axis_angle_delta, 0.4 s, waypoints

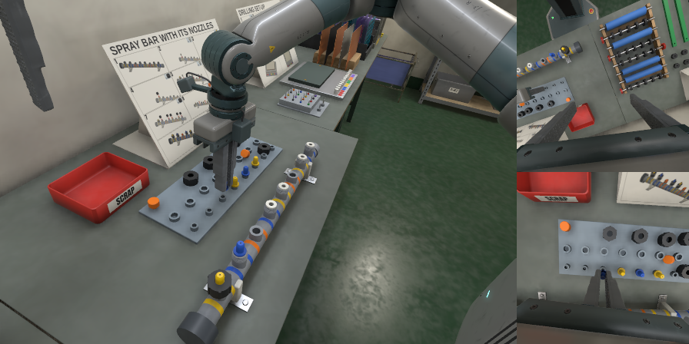R 570 -109 61, 0 0 -100, 11 -99 0, 12. L 594 221 319, 0 0 -100, 0 100 0, 128. Base. Camera 243 244 470, 45 -65 -61, -77 -63 10

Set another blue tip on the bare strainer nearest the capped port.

right position: -9.4 0.1 9.1; rotation: -0.39 0.91 -0.14 0.2; gripper: 0.0
left position: 0.0 0.0 0.0; rotation: 0.96 0.28 -0.01 0.1
base: 0.0 0.0 0.0
